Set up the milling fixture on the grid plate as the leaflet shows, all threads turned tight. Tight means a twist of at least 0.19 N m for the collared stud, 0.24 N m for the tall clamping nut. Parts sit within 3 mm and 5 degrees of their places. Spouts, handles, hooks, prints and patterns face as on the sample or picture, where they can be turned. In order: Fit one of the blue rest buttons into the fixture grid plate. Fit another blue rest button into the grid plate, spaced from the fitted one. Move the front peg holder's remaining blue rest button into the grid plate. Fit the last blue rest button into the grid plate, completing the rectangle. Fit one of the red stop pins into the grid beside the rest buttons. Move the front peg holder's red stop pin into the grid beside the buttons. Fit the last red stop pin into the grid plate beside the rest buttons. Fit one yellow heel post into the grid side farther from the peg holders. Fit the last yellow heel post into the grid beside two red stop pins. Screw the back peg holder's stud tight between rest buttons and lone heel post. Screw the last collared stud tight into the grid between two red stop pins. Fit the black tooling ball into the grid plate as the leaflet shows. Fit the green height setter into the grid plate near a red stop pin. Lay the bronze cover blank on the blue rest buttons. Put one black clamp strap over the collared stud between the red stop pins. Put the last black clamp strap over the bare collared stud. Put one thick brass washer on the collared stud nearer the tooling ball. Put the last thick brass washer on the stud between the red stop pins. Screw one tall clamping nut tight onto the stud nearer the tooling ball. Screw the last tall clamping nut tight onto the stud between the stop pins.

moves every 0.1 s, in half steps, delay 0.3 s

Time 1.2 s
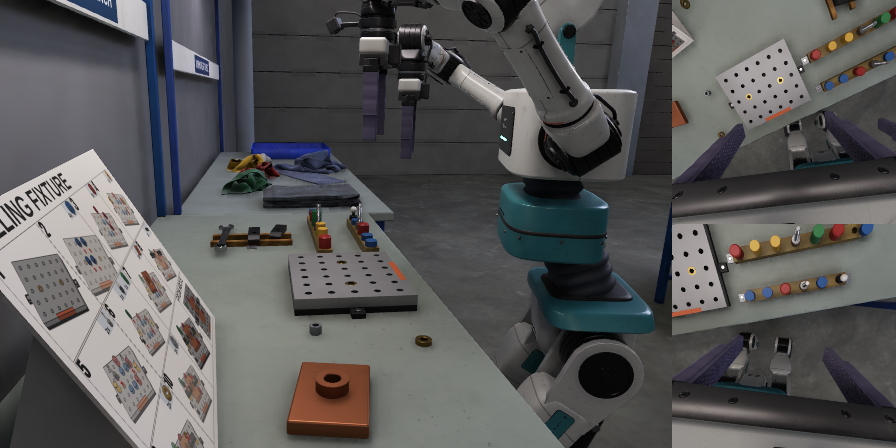C514 R544535570500600500519500598128e577480637 L518519507500600500519500598128e553464442

hold
B499500504
B496500516
B493500532
L501500496 B490500546
R501500496 L501500496 B487499557
B485499564
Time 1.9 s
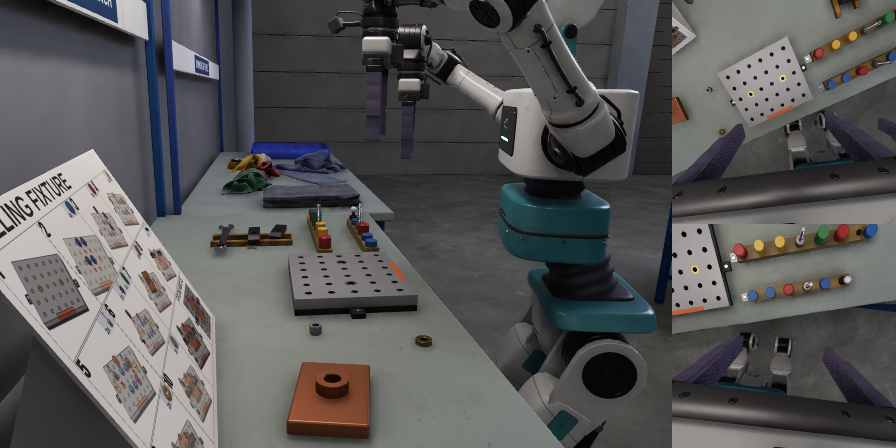C514 R543535567500600500516500599128e575480635 L520519504500600500516500599128e556464440

B485499568
B485499568
R498500499 B486499564
B488499556
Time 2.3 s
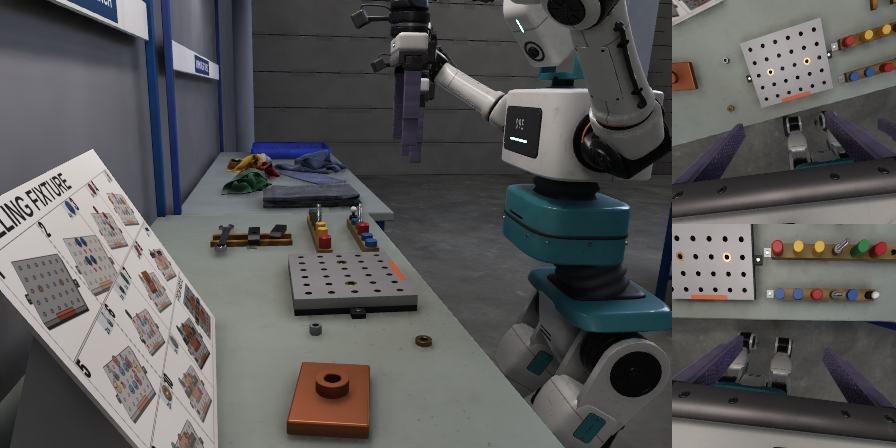C514 R544535551500600500498500600128e563480625 L532519484500600500498500600128e577465429

B490499545
B493500531
R499500502 B497500515
L497500501 B505500510
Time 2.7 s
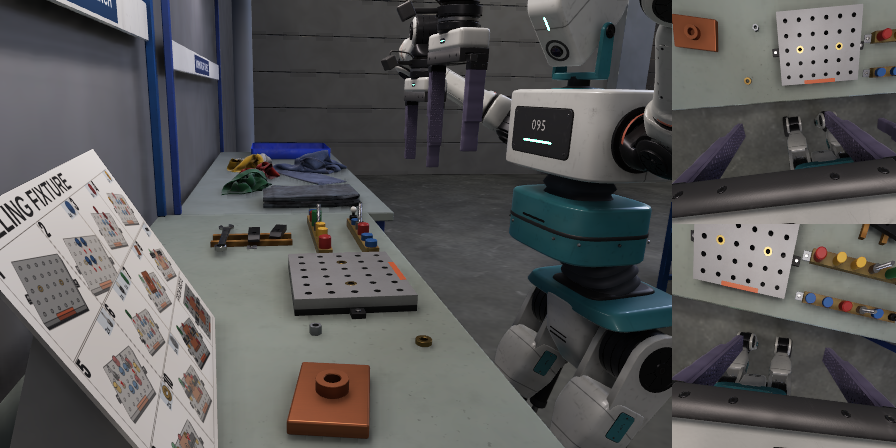C514 R547535534500600500479500598128e552480609 L548519466500600500479500598128e604465420

R497500503 B518500520
B532501537
L496504494 B542502549
R498502495 B543502552
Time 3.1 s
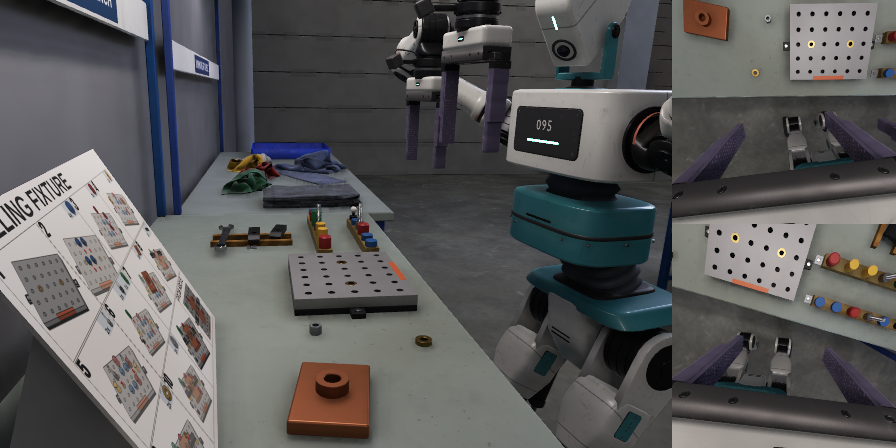C514 R546535529500600500473500596128e547480604 L552519462500600500473500596128e612465419

B536502544
B522501527
hold
R504498506 L502496505
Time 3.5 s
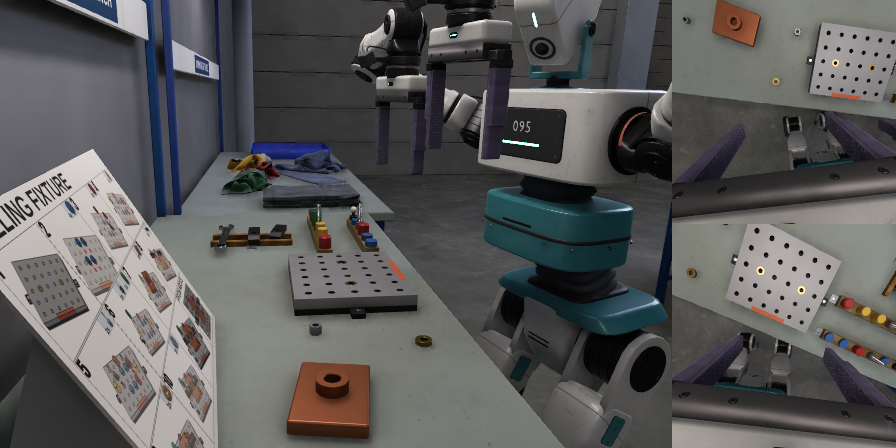C514 R530535509500600500460500591128e522480585 L545520443500600500460500591128e611465410

hold
hold
L499502497
hold
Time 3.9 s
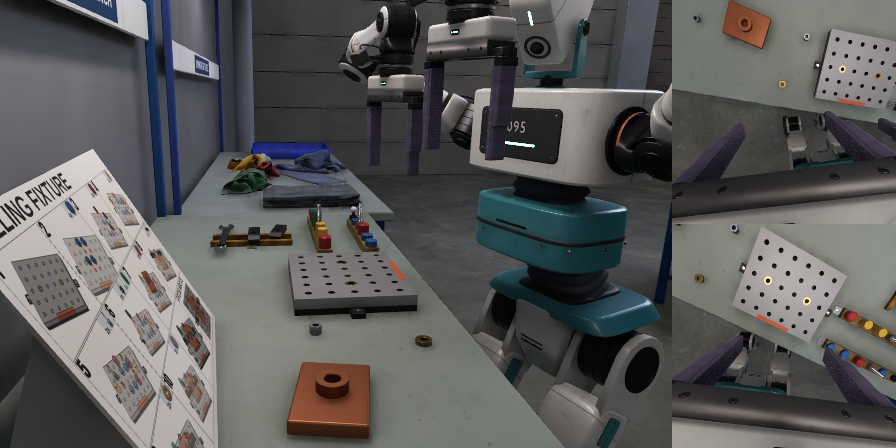C514 R528535505500600500457500590128e514480578 L545519440500600500457500590128e611465408

hold
hold
hold
R499494510500514500460 L501494490
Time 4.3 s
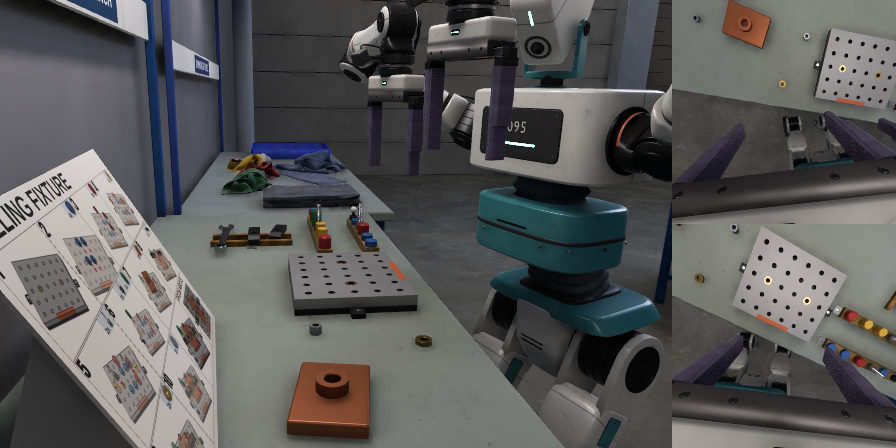C514 R528535505500600500457500590128e515480578 L545519440500600500457500590128e611465408

R496490524500530500460 L503490478
R495498539500548500460 L503506459
R494510549500564500460 L504528440
R493520552500570500460e514502558 L504556427
R493528552500570500460e516504558 L505576424
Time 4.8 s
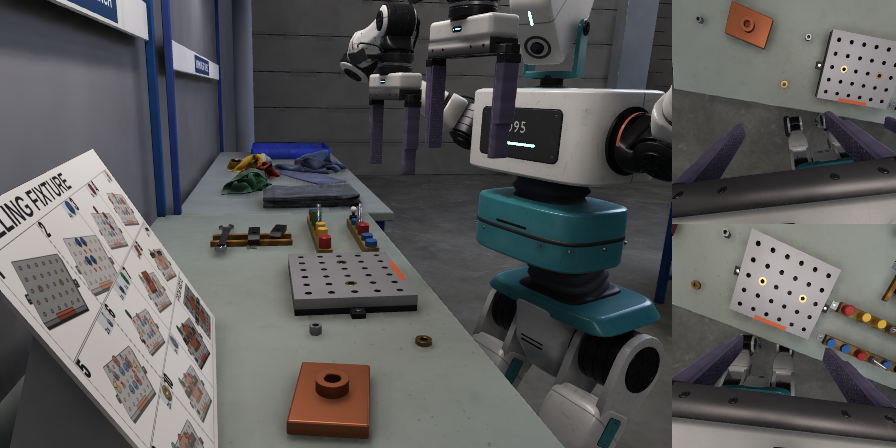C514 R527534508500600500467500595119e515479581 L545518437500600500457500590128e612465407

R493534552500570500460e515512556 L507590430
R492536554503570499460e515518556 L506598441
R492542554501570498480e517522555 L502598456e513538475
R492548554500570500500 L502592469e506532481
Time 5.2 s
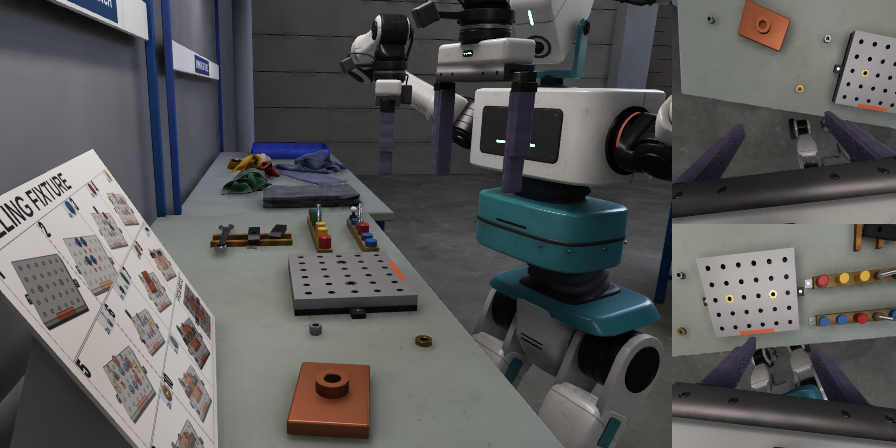C514 R526538519500600499518501598084e518480594 L546529422500600500457500590128e617473399

R494554555502568501500 L502578482e501528485
R495562553500568500500 L501564492
R493576552500568500500 L499546496
R493588551500566500500 L500528500
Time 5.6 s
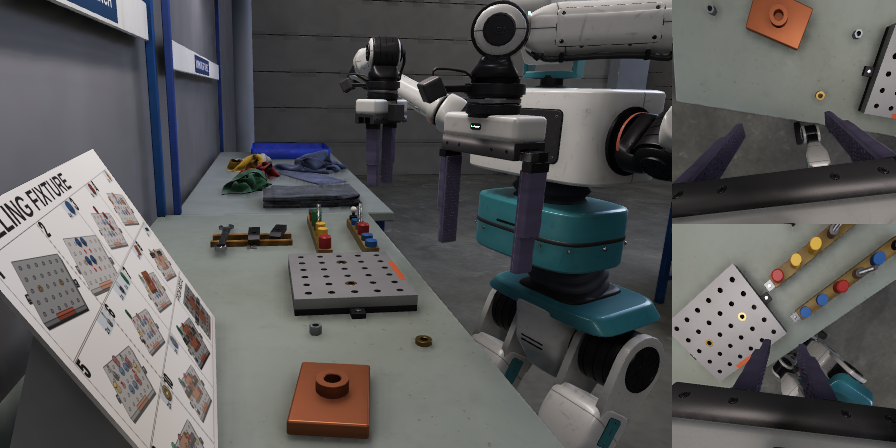C514 R524547531500600499567500575042e522485606 L547551412500600500457500590128e619482393

R495590539502552501500 L500514500
R497586527502536501500
R497574516500520500500e503524510
R499560508500510500500
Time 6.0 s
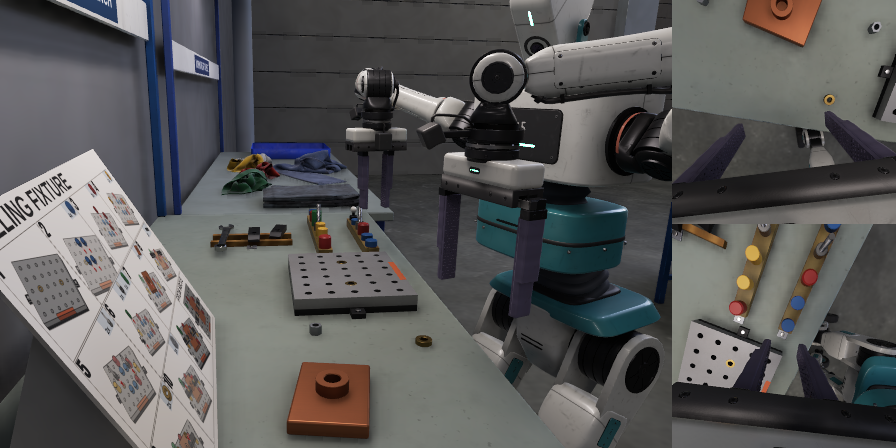C514 R522564543500600499595500531042e526496618 L547562410500600500457500590128e619486391

R501542503
R500528500
R500514500
hold
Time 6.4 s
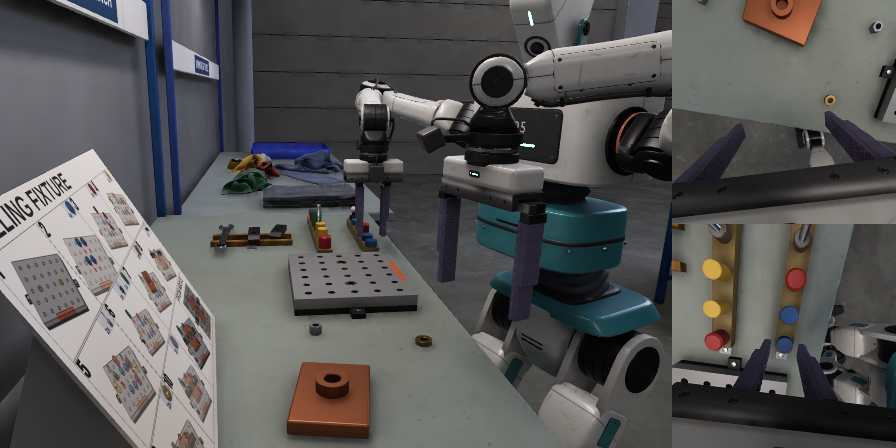C514 R522581547500600500599500513042e526502621 L547562410500600500457500590128e619486391

R500500500
hold
R500500500500500500460
R500500500500500500460
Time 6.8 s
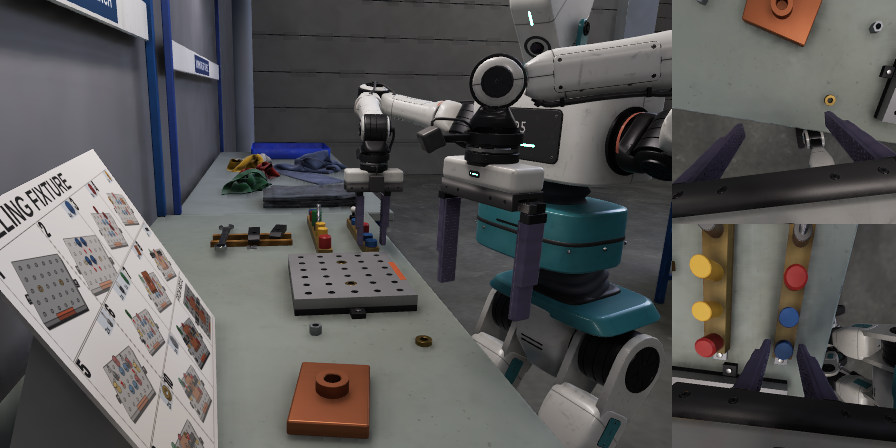C514 R522585547500600500599500513042e525504621 L547562410500600500457500590128e619486391

R500500500500500500460
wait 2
R500500500500500500472
R500496500
R500484500
R500468500
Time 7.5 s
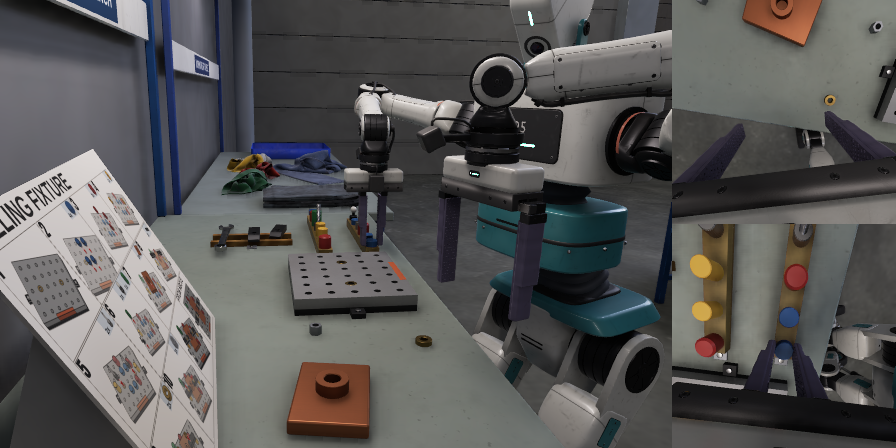C514 R522585547500600500599500513027e525504621 L547562410500600500457500590128e619486391

R499452497
R498446495
R489454477
R479468455
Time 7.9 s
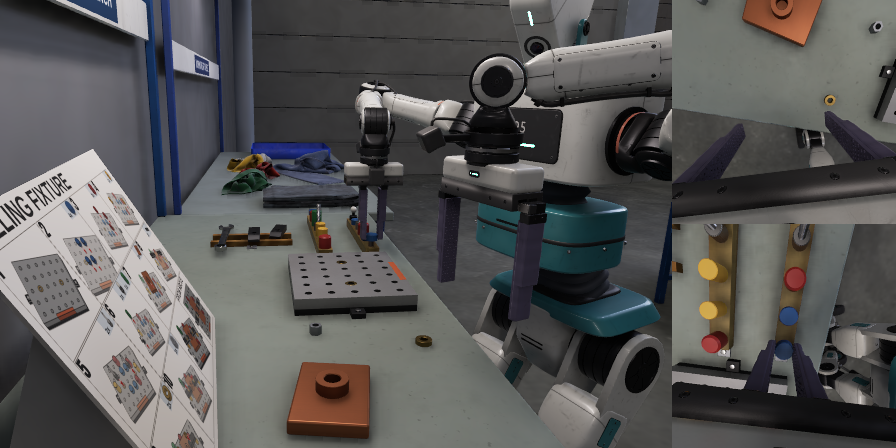C514 R522580547500600500599500513027e526503621 L547562410500600500457500590128e619486391

R470476428e460454431
R461482411e456454411
R456486400e458464401
R455490396e463476399
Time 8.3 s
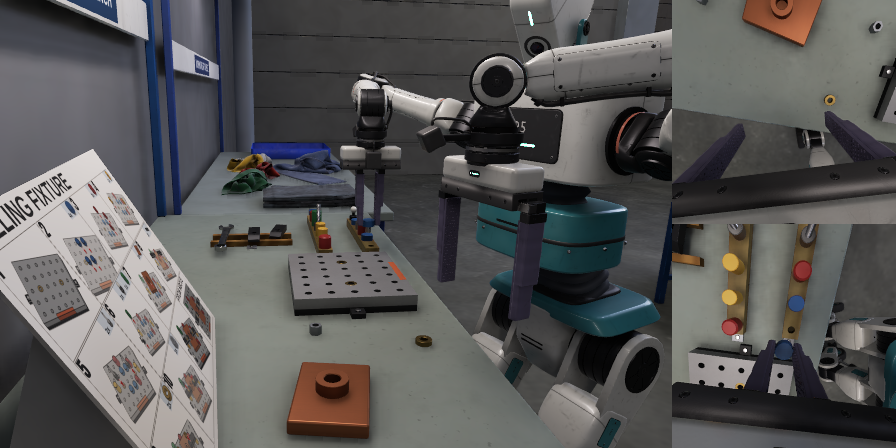C514 R519571540500600500599500513027e523498616 L547562410500600500457500590128e619486391

R455496396e469486399
R455500398e475494401
R456504400
R460508408
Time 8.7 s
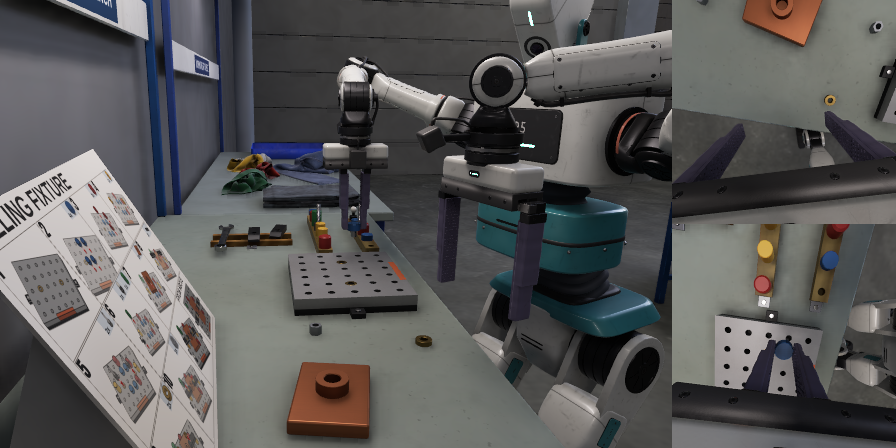C514 R509568517501600501599499513027e514489594 L547562410500600500457500590128e619486391

R465512423
R471516437
R479526457
R487532476
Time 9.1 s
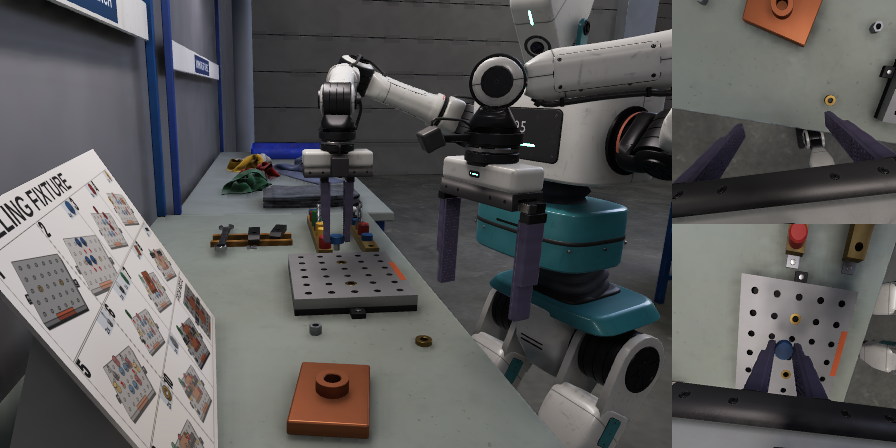C514 R500569496501600501599499513027e509490571 L547562410500600500457500590128e619486391

R492530491
R498524499
R500512500
R499504502
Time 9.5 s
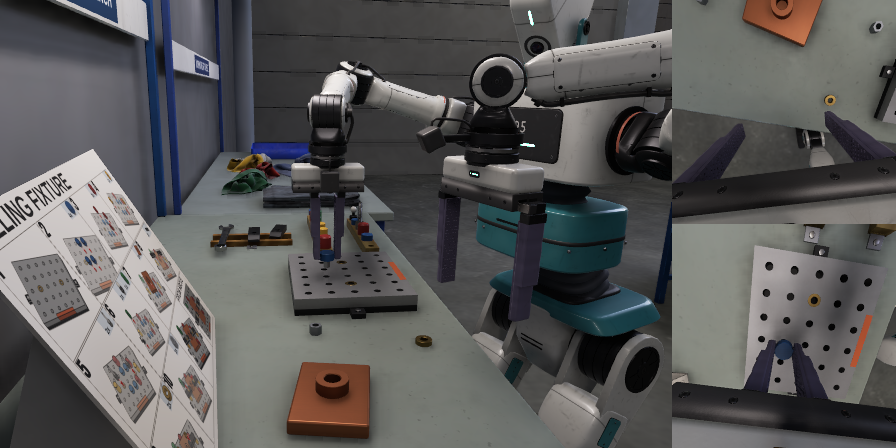C514 R496575488500600500599500513027e509494561 L547562410500600500457500590128e619486391

hold
hold
R503504499
R503508499
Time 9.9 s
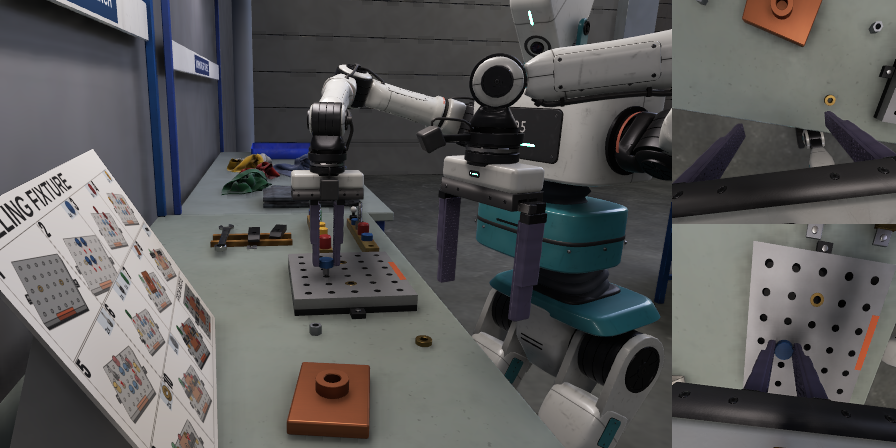C514 R496578488500600500599500513027e508495560 L547562410500600500457500590128e619486391

R503512499
R502516501
R502518501
R500522500
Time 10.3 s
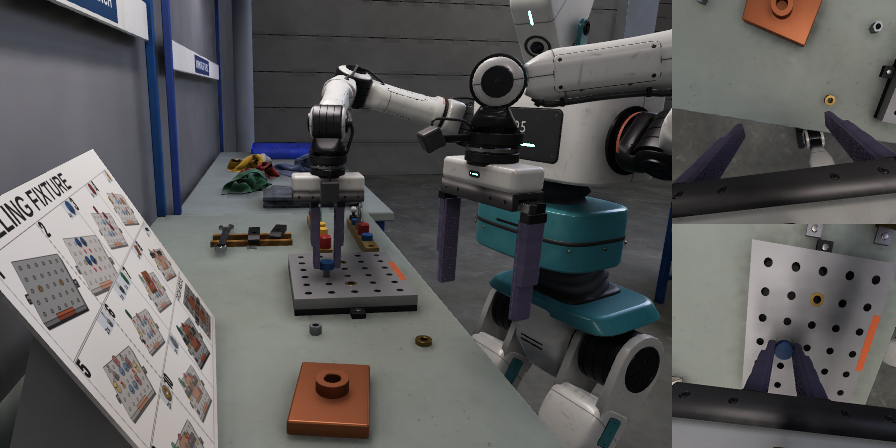C514 R496579488500600500599500513027e508496560 L547562410500600500457500590128e619486391

R502526501 L500500500
R502524501
R502512501
R502502501
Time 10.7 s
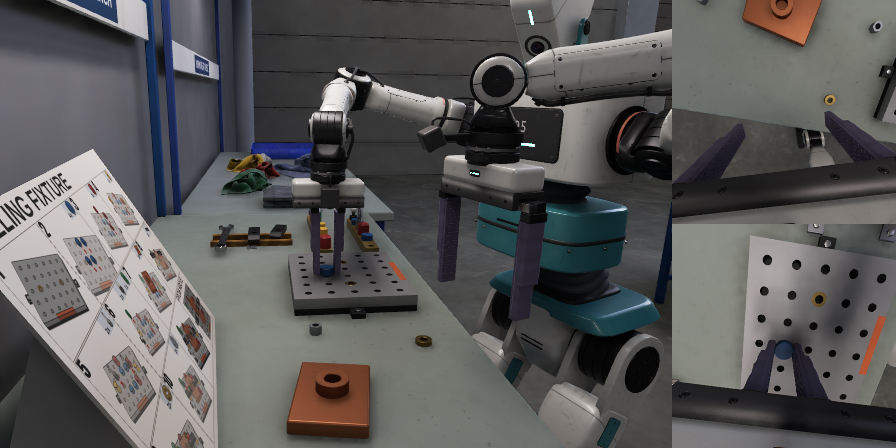C514 R496582488500600500599500513027e508497560 L547562410500600500457500590128e619486391

hold
hold
hold
R502502501500500500511
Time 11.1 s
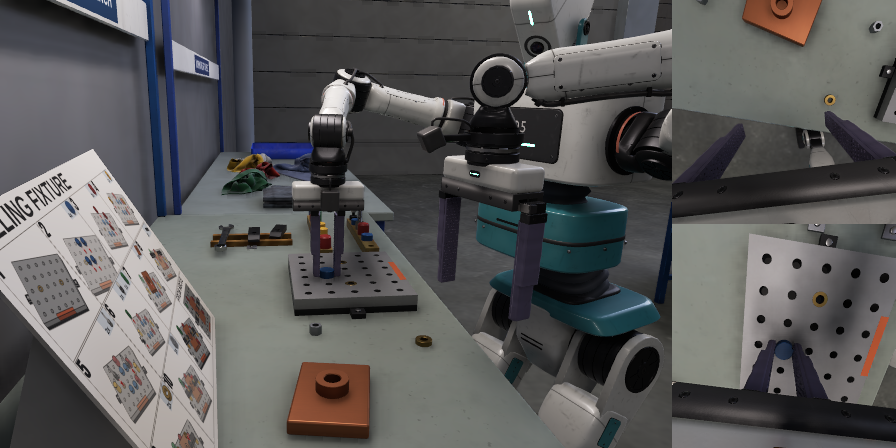C514 R496583488500600500599500513027e507498560 L547562410500600500457500590128e619486391

hold
hold
hold
hold
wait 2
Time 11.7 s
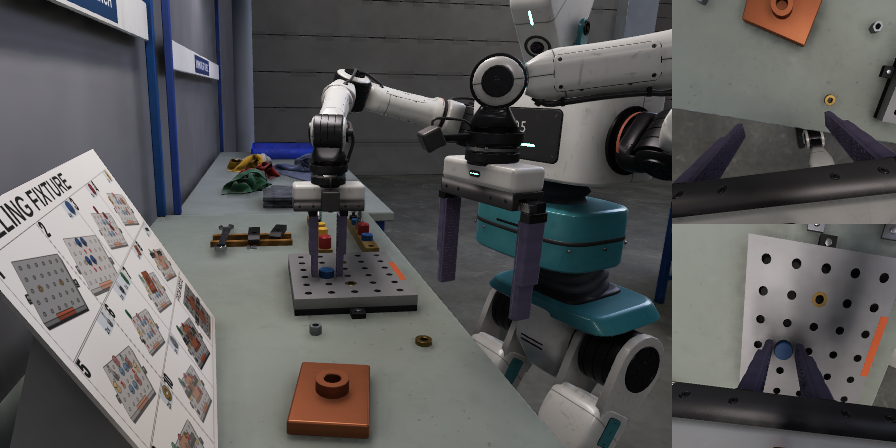C514 R497583488500600500599500513038e507498560 L547562410500600500457500590128e619486391

hold
R498482499
R499466502e506478506
R505460516
R512462534500500500504
R520468560
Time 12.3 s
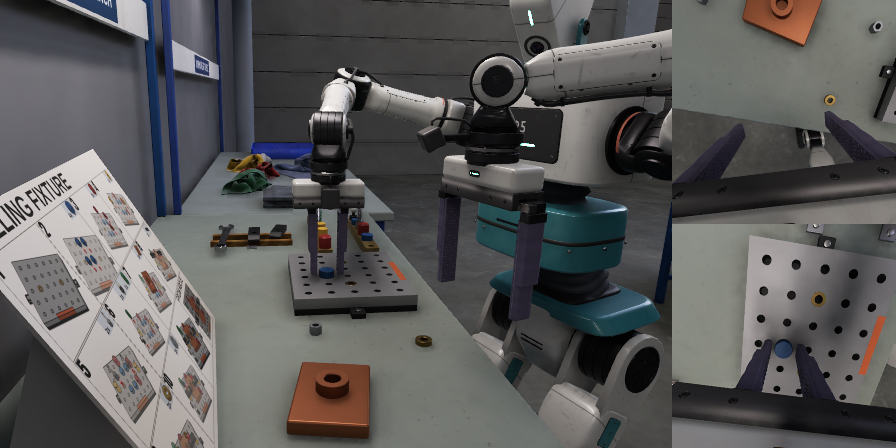C514 R497581488500600500599500513038e508497560 L547562410500600500457500590128e619486391

R528476586
R531482600
R535488607501500498500
R536496610e528498609
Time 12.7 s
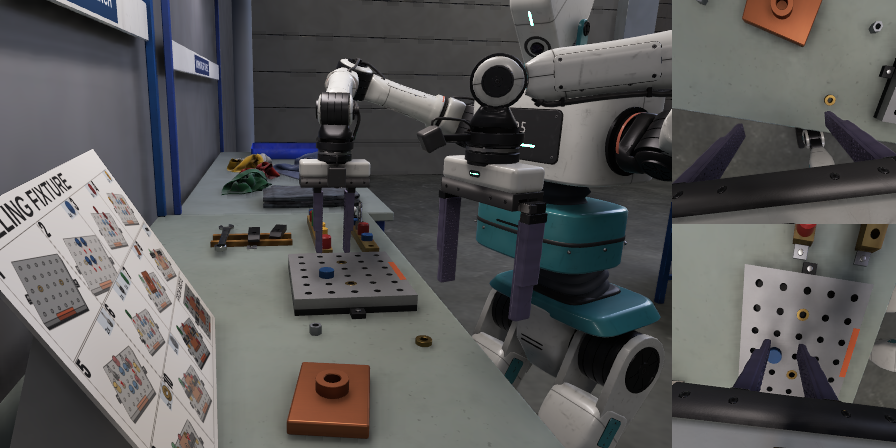C514 R500573498499600500599501513042e509492569 L547562410500600500457500590128e619486391

R536500610
R536504610
R536510610
R535514607
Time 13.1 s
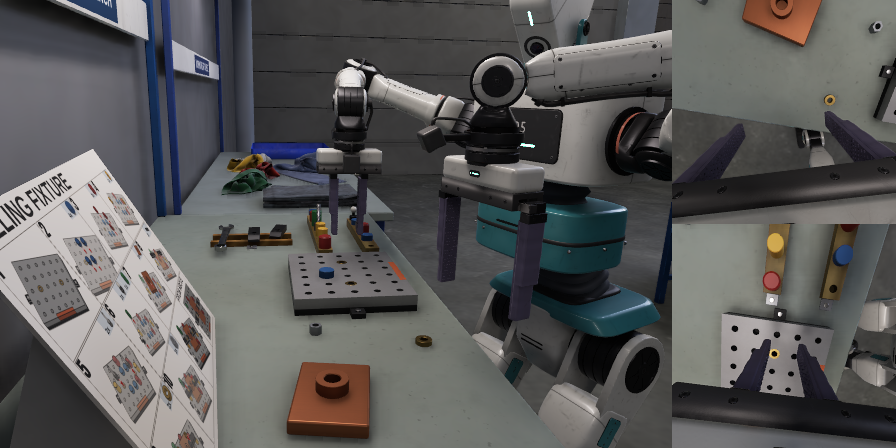C514 R508571521499600499599501513042e513490593 L547562410500600500457500590128e619486391

R534518605
R528524590
R524530572
R515538548
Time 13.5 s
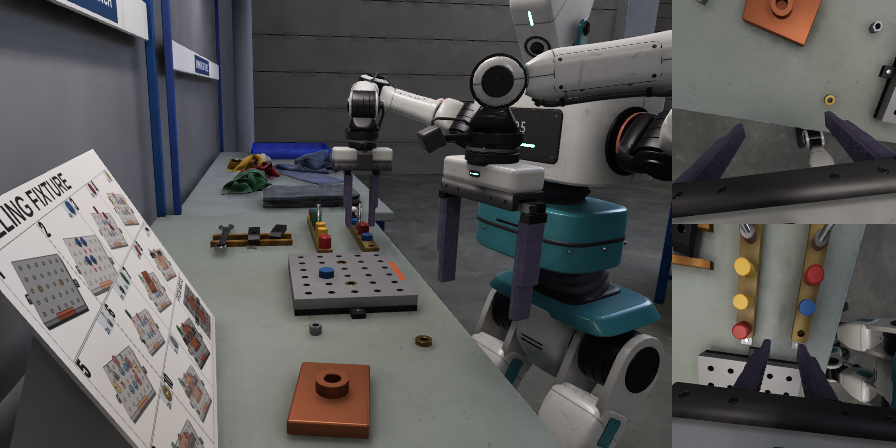C514 R516573545499600499599501513042e524498617 L547562410500600500457500590128e619486391

R509542529
R504536512
R501528504
hold
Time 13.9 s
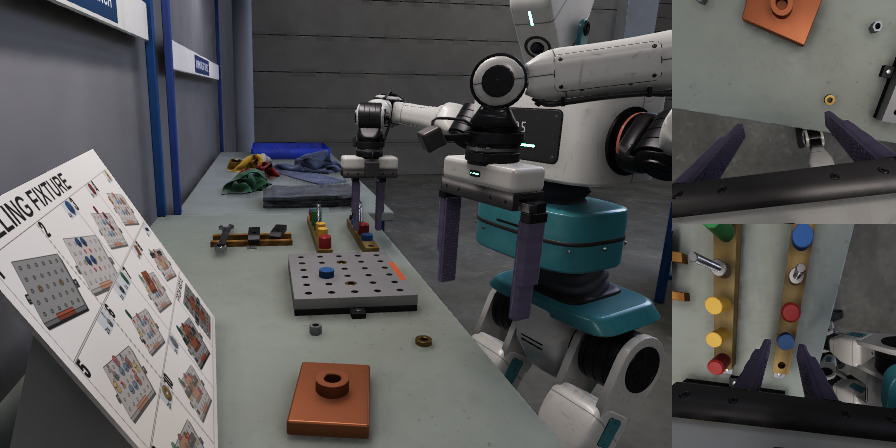C514 R520580559500600499599500513042e537511632 L547562410500600500457500590128e619486391

R500504500
hold
hold
R500500500500500500460
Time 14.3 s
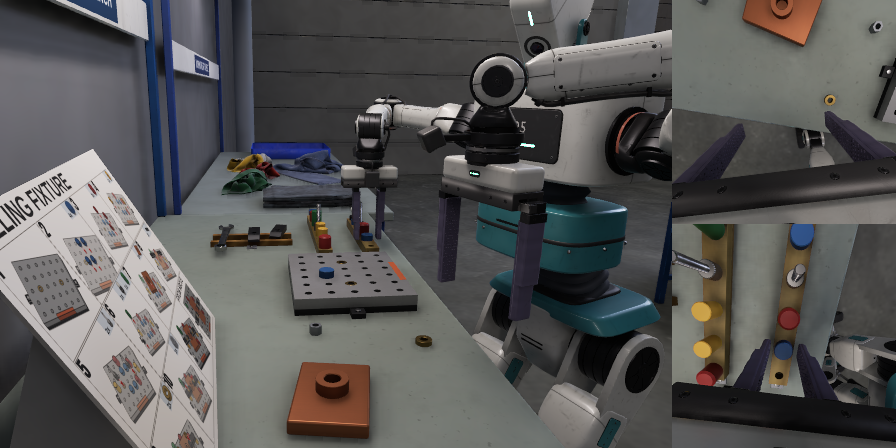C514 R520585560500600500599500513042e538513633 L547562410500600500457500590128e619486391

R500500500500500500460
R500500500500500500460
hold
R500500500500500500464
hold
R500496500
R500482500
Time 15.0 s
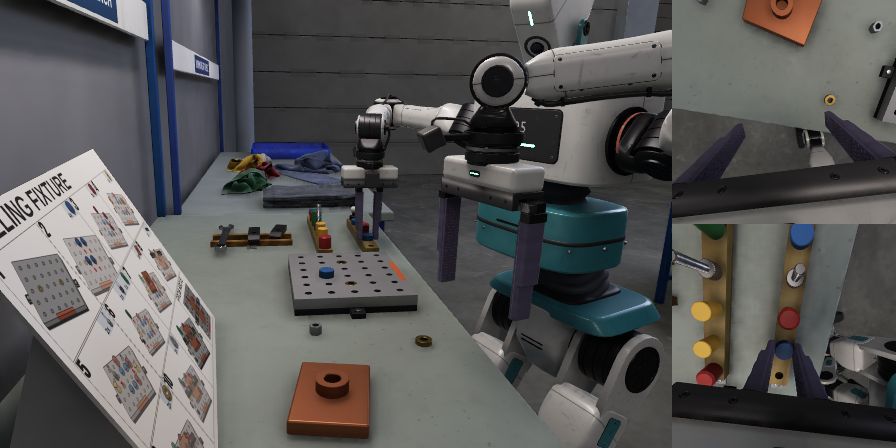C514 R520585560500600500599500513027e538513633 L547562410500600500457500590128e619486391

R498466499
R499452497
R499446491
R500456470
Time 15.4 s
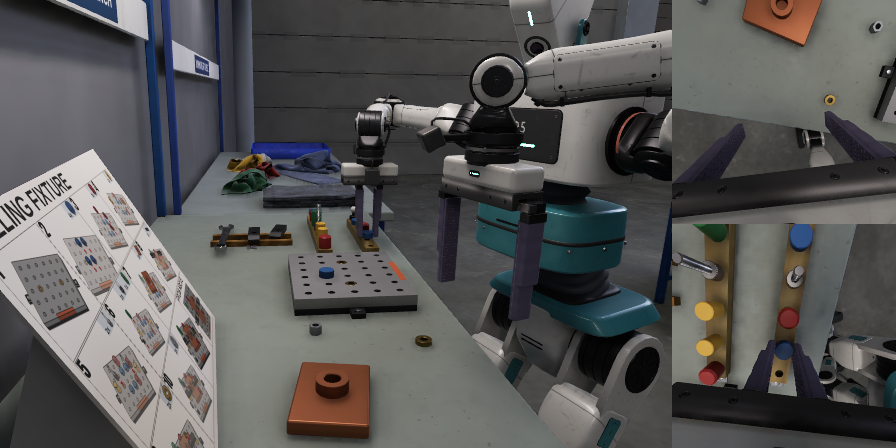C514 R520582560500600500599500513027e538512633 L547562410500600500457500590128e619486391

R498468444
R495476416e435430425
R494482394
R493488385
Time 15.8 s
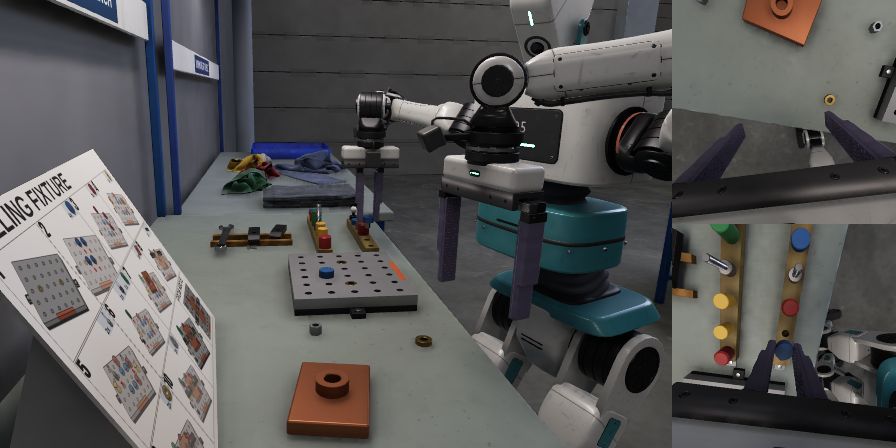C514 R520572555500600500599500513027e535508630 L547562411500600500457500590128e619486391

R494492382
R495496380e456462381
R494500382e467470381
R493504385
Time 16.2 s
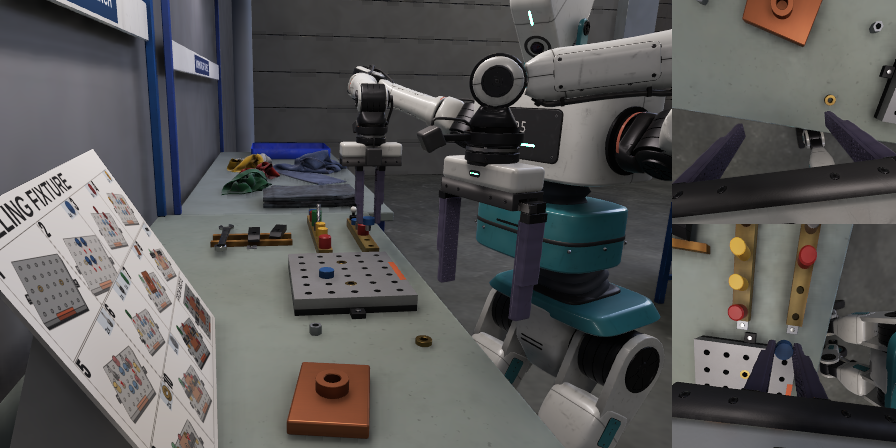C514 R519569532500600501599500513027e520494609 L547562410500600500457500590128e619486391

R493508392
R494512405
R495516422
R495524447
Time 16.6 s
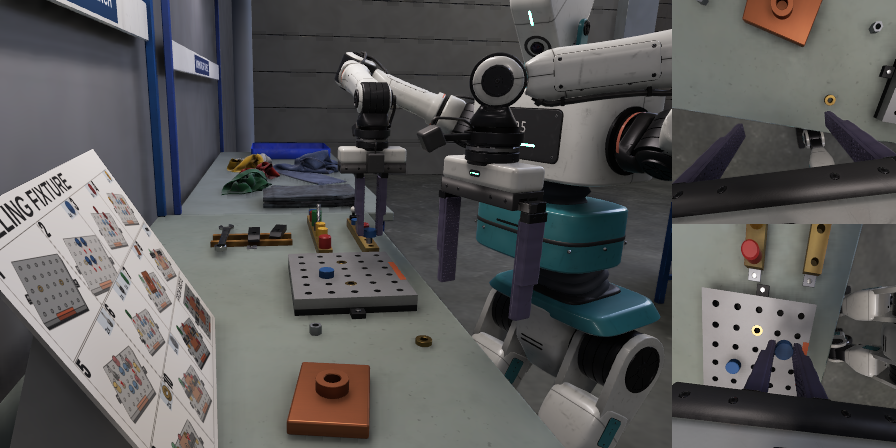C514 R518569506500600501599500513027e512487582 L547562410500600500457500590128e619486391

R496530469
R496530486
R499526497
R499516502
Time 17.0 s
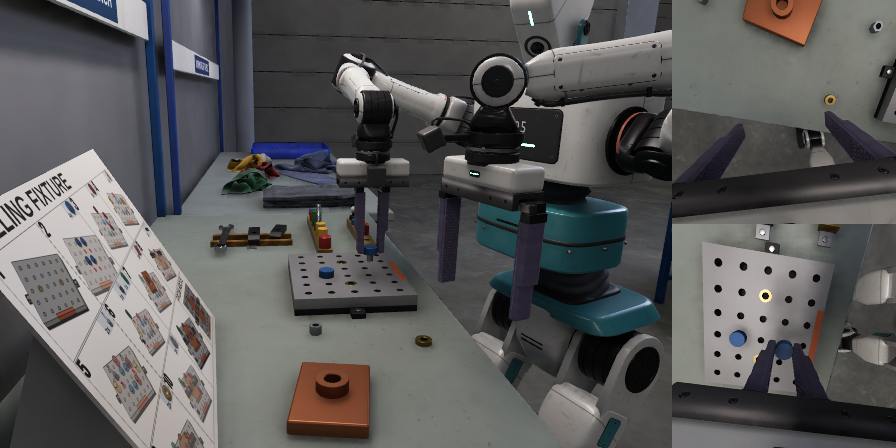C514 R517573491500600500599500513027e510489565 L547562410500600500457500590128e619486391

hold
hold
R500498500
hold
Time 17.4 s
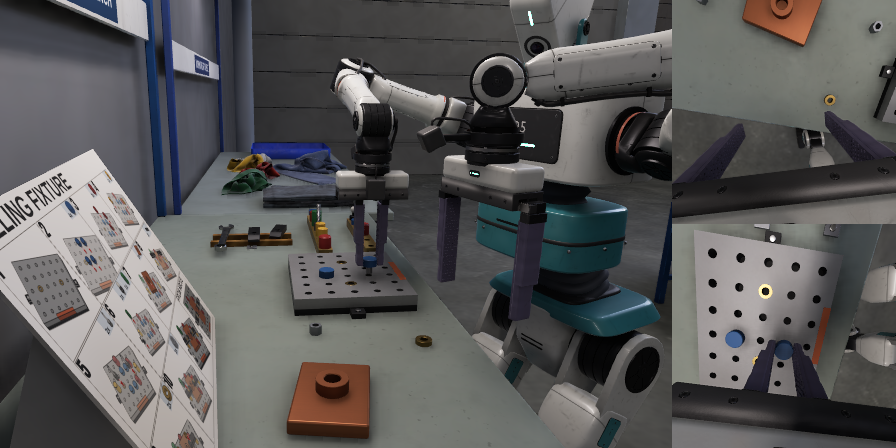C514 R517578490500600500599500513027e509492563 L547562410500600500457500590128e619486391

R500502500
R500508500
R500514500
R502516501e501502492
R502518501e501502492
R500520500
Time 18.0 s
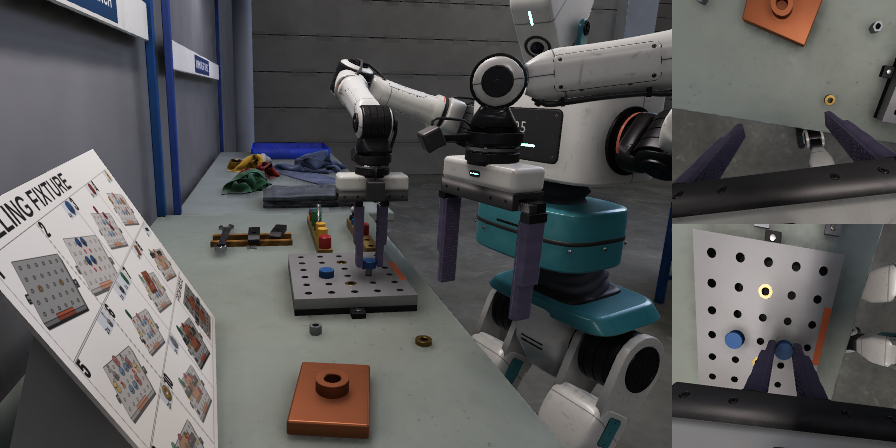C514 R517579490500600500599500513027e509492563 L547562410500600500457500590128e619486391

R500522500
R500522500
R502510501
R502502501
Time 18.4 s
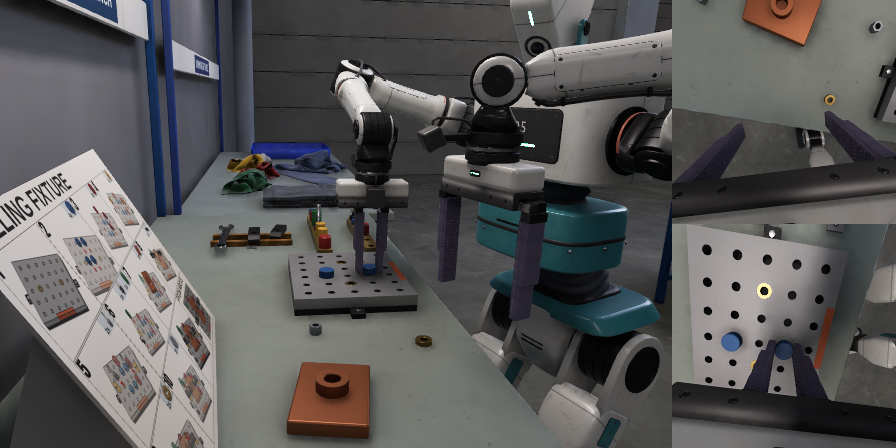C514 R517582490500600500599500513027e509493562 L547562410500600500457500590128e619486391

R502500501
hold
hold
R502500501500500500511
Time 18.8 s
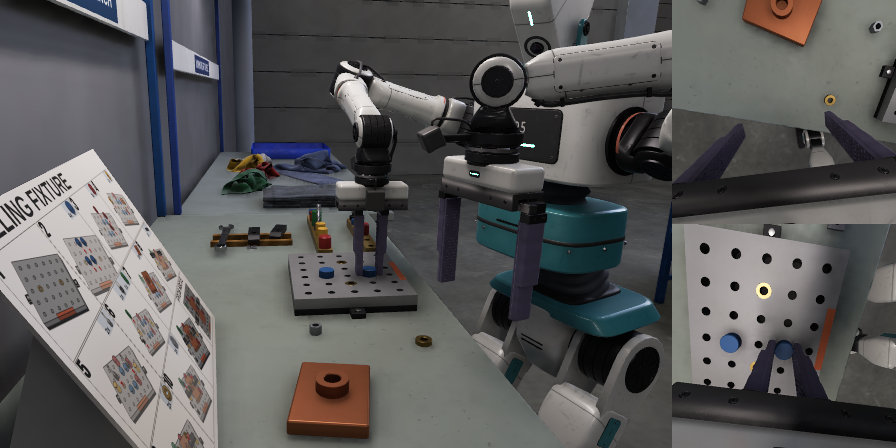C514 R517583490500600500599500513027e509494562 L547562410500600500457500590128e619486391

hold
hold
hold
R500500500
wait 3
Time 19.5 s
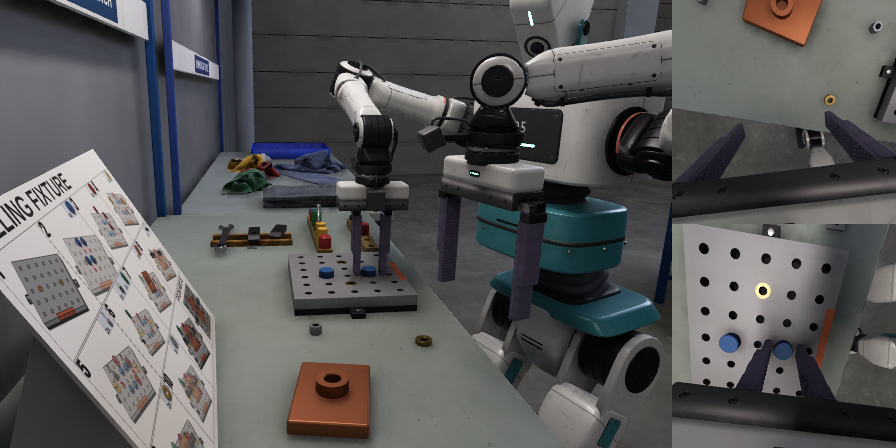C514 R517583490500600500599500513038e509493562 L547562410500600500457500590128e619486391

R500482500
R499462504500500500504
R500452525
R500450551
R498450580
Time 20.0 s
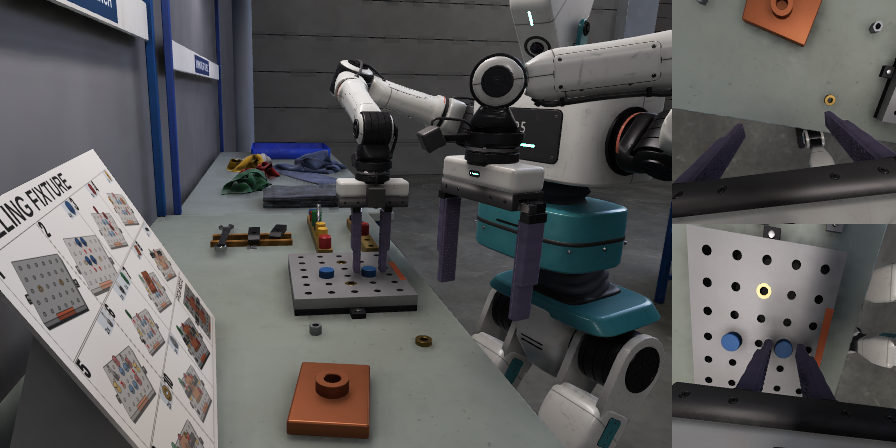C514 R517580490500600500599500513038e509493562 L547562410500600500457500590128e619486391

R499452603e518480608
R498458616e527490619
R499464620e534504622
R500470623
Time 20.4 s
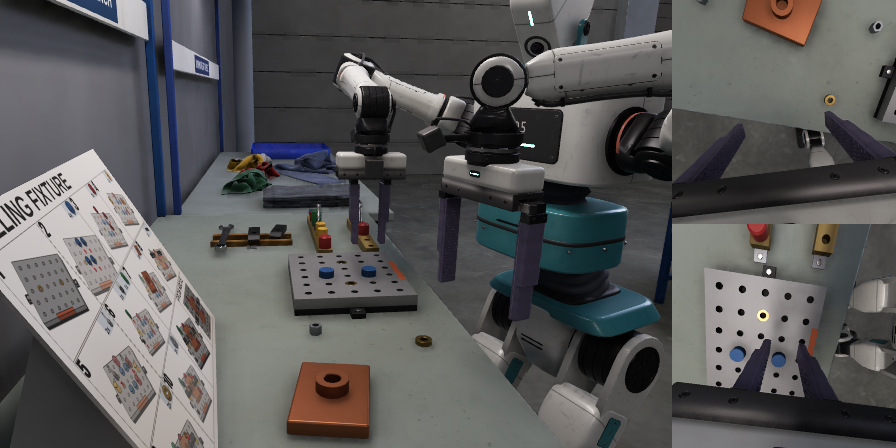C514 R517569504500600499599501513042e510488575 L547562410500600500457500590128e619486391

R500472623
R498478624
R498482624
R497488626
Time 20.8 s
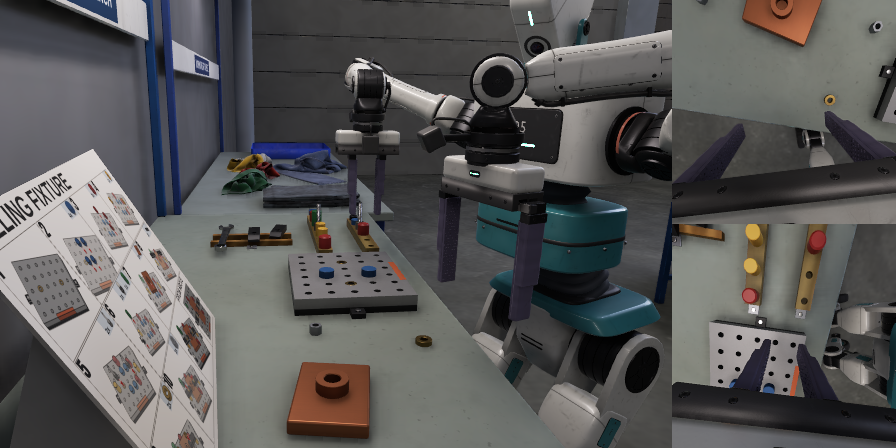C514 R516561530499600499599501513042e518489603 L547562410500600500457500590128e619486391

R497496626
R499506626
R497514626
R498530622e588594541
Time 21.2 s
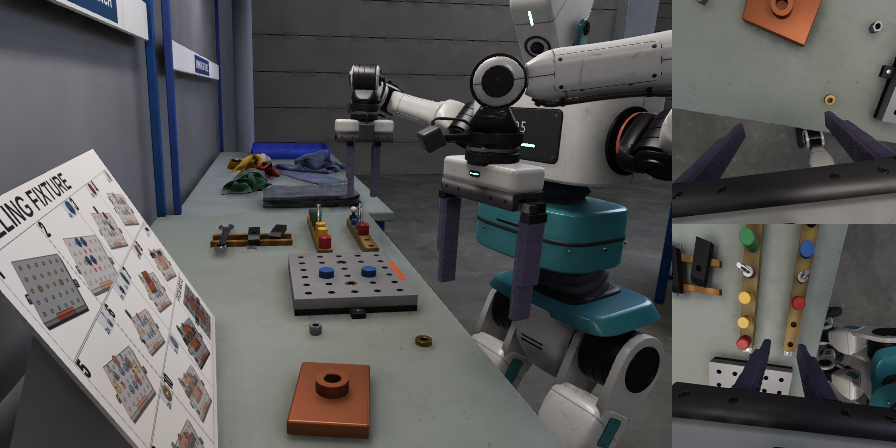C514 R516558558499600498599501513042e533503628 L547562410500600500457500590128e619486391

R499546614e588580528
R498564592e586548521 L500500500
R499578570e579516516
R498576542e561488514
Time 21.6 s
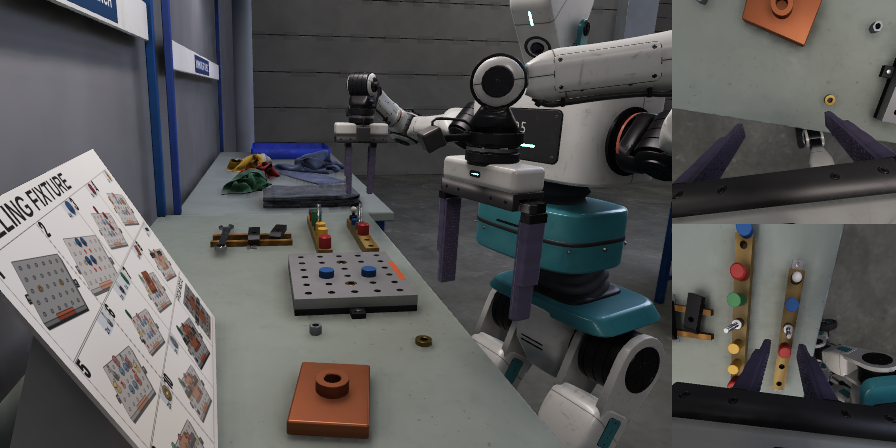C514 R516563584500600498599501513042e553524641 L547562410500600500457500590128e619486391

R499568521
R499550508
R499534502
R500516500
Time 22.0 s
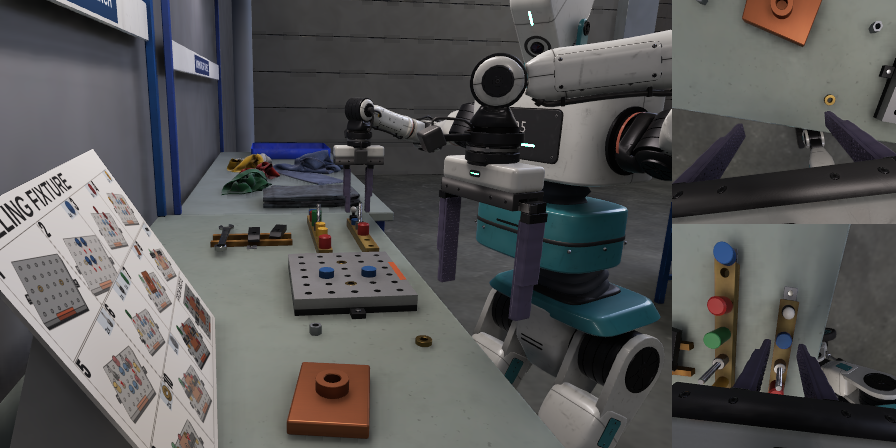C514 R515579597500600499599500513042e570529645 L547562410500600500457500590128e619486391

R500504500
hold
hold
R500500500500500500460
